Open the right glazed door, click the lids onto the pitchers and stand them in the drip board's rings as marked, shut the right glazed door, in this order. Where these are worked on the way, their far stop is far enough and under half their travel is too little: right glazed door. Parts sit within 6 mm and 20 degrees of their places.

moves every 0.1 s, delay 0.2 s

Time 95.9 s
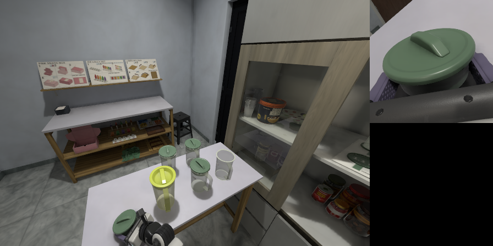C529 R431678327416539537540500592085e546668244 E514529

hold
R500501500
hold
hold
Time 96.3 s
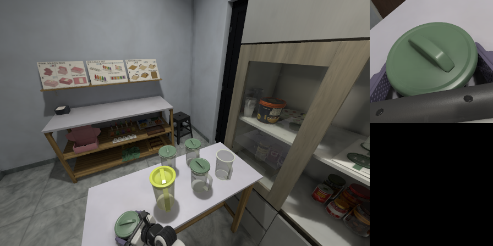C529 R432680327415539536540500592110e548667244 E514529

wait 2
Re505497506
Re516490517
Re524484527
R500500501e525480531
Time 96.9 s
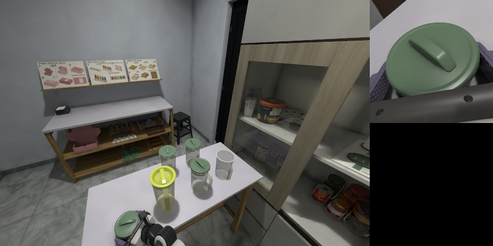C529 R432680327415539536540500592110e551665247 E514529

Re523479532
Re520479531
Re517479530
Re514480528
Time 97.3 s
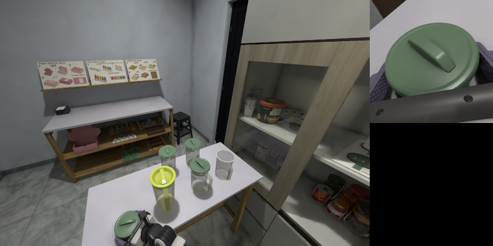C529 R432680327415539536539500592110e560657260 E514529

R500499501e511480526
Re508483522
hold
hold
